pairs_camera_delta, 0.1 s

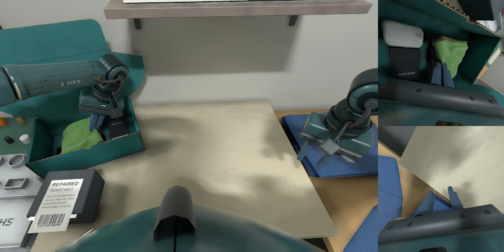R 304 83 457, 0 67 74, -84 -41 37, 34. L -298 3 577, -49 71 50, -78 -12 -61, 3. Base. Head -3 48. Camera 498, 0 -67 -74

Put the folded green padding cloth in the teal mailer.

R: position x=+0 y=+0 z=+0 | L: position x=+0 y=+0 z=+0 grip=+16
